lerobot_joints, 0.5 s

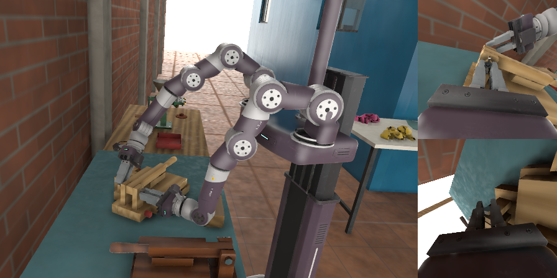R joints 8 60 53 34 -100 -39 -37, 597 -122 111, 41 57 -71, -47 -54 -70, 17. L joints -16 84 63 21 -26 -79 -163, 520 -45 95, 75 -66 -1, -65 -73 22, 15. Torso joints 869. Base. Camera 676 906 683, -34 -87 -35, -94 32 10
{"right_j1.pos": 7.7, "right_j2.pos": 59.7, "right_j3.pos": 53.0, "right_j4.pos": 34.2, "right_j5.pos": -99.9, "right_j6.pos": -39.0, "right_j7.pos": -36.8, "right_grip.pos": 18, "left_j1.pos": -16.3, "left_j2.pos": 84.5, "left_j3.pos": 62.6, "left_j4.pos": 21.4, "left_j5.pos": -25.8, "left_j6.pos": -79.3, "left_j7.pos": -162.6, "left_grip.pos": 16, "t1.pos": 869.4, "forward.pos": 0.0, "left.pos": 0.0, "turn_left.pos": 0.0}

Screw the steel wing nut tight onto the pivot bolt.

{"right_j1.pos": 7.7, "right_j2.pos": 59.6, "right_j3.pos": 53.0, "right_j4.pos": 34.4, "right_j5.pos": -100.0, "right_j6.pos": -39.1, "right_j7.pos": -36.6, "right_grip.pos": 0, "left_j1.pos": -16.5, "left_j2.pos": 84.7, "left_j3.pos": 61.7, "left_j4.pos": 22.4, "left_j5.pos": -25.7, "left_j6.pos": -79.8, "left_j7.pos": -152.9, "left_grip.pos": 58, "t1.pos": 869.5, "forward.pos": 0.1, "left.pos": 0.0, "turn_left.pos": 0.0}
